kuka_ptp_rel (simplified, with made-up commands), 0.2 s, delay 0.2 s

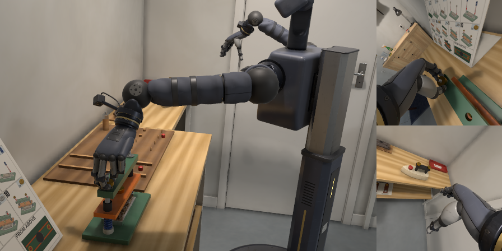R joints 89 65 -61 107 -106 88 -142, 539 -324 279, 0 0 -100, 100 1 0, 96, tips 15 -12 123, 21 106 124, 4 106 125, -13 107 122, -28 104 102. L joints 71 126 -83 82 66 -69 71, 96 838 160, -1 1 -100, 27 -96 -1, 20, tips 17 -28 124, 24 -64 125, 6 -61 124, -9 -40 60, -21 -40 54. Torso joints 673. Base. Camera -586 1397 621, 59 -74 -33, -77 -64 6

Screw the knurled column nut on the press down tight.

L: PTP_REL {A1 1.85, A2 1.43, A3 -0.85, A4 -0.49, A5 3.49, A6 4.42, A7 -10.75}
L: GRIP(4.0)
L: SET_thumb({thumb_x 0.1, thumb_y -7.0, thumb_z -4.1})
L: SET_index({index_x -0.6, index_y 4.1, index_z -1.7})
L: SET_middle({middle_x 0.1, middle_y 2.7, middle_z -2.0})
L: SET_ring({ring_x -1.0, ring_y -0.9, ring_z -0.5})
L: SET_little({little_x -0.2, little_y -0.3, little_z -1.3})
